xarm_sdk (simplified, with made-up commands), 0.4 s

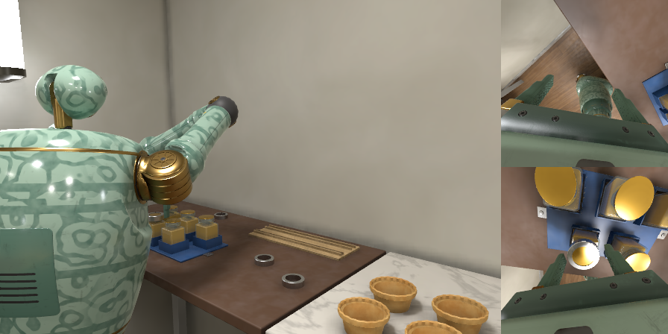R 443 -92 105, 0 0 -100, -29 -96 0, 72. L 481 236 154, 0 -1 -100, 0 -100 1, 110. Base. Camera -772 -491 435, 99 7 -14, 6 -100 -2
right.set_servo_cartesian([443.4, -92.2, 105.5, 179.8, 0.0, -17.0])
right.set_gripper_position(557)
left.set_servo_cartesian([481.3, 236.3, 153.6, 179.6, -0.1, 0.0])
left.set_gripper_position(850)
base.move(0.0, 0.0, 0.0)

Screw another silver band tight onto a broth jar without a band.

right.set_servo_cartesian([431.3, -119.8, 139.6, 179.8, 0.0, -4.3])
left.set_servo_cartesian([481.3, 236.2, 153.5, 179.6, -0.1, 0.0])
base.move(0.1, 0.0, 0.0)
